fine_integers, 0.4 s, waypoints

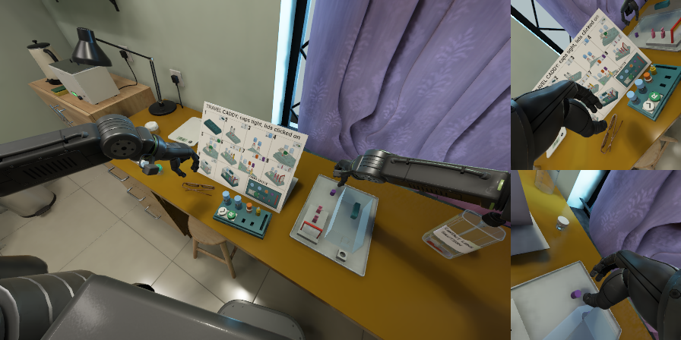R 594 -168 857, 0 0 -100, 99 14 0, 29, tips 12 18 104, 20 60 105, 6 60 105, -9 34 55, -18 33 50. L 421 298 964, 0 0 -100, -88 48 0, 20, tips 12 -23 104, 20 -56 105, 6 -56 105, -9 -34 56, -18 -33 50. Base. Head 14 49. Camera 129 20 1370, 64 16 -75, 25 -97 0
59449,-16778,85712,-20573,-23669,17,2919,1227,1805,10428,2027,5979,10526,560,5990,10480,-858,3416,5538,-1761,3323,4996,42068,29801,96416,16039,-27005,4,2045,1208,-2301,10409,1958,-5562,10533,566,-5648,10508,-871,-3400,5576,-1795,-3311,5020,0,0,0,2509,8489

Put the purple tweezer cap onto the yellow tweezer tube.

60443,-17696,85138,-20691,-23640,-39,2939,1242,1727,10423,2025,5912,10523,562,5995,10477,-862,3416,5545,-1773,3305,5001,42054,29822,96411,16034,-26999,8,2054,1159,-2269,10410,1955,-5484,10533,568,-5653,10505,-877,-3398,5539,-1745,-3275,4978,-4,11,6,2483,8484
